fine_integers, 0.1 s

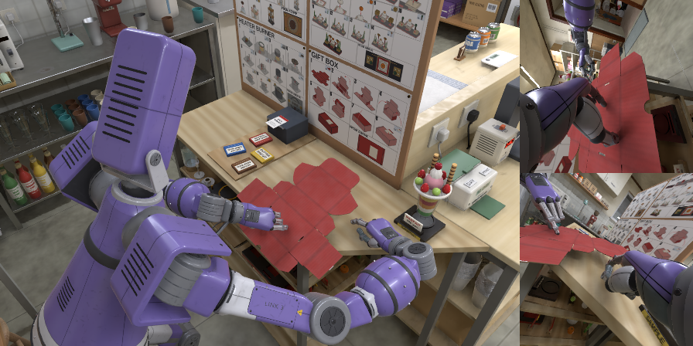R 601 -212 866, 14 45 -88, 26 85 47, 0, tips 33 78 95, 29 110 121, 5 40 64, -10 38 59. L 435 9 864, 64 17 -75, -45 87 -19, 40, tips 14 -8 125, 15 -84 126, 6 -44 74, -10 -40 66. Base. Camera -54 -660 1800, 42 62 -66, 80 -60 -6
60098,-21195,86602,4369,29511,7305,0,3322,7813,9497,2898,11019,12125,539,4025,6401,-994,3766,5857,43539,874,86449,-6576,23207,-160,4043,1426,-844,12458,1534,-8409,12585,614,-4365,7444,-988,-3990,6614,0,0,0

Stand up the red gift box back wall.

60395,-18118,86402,4243,29548,7315,48,3322,7810,9492,2895,11023,12122,547,3946,6458,-998,3799,5902,43741,917,85655,-6419,22301,-428,2447,1626,-2244,12358,1634,-7109,12485,614,-4365,7144,-988,-3990,6314,6,-1,-1
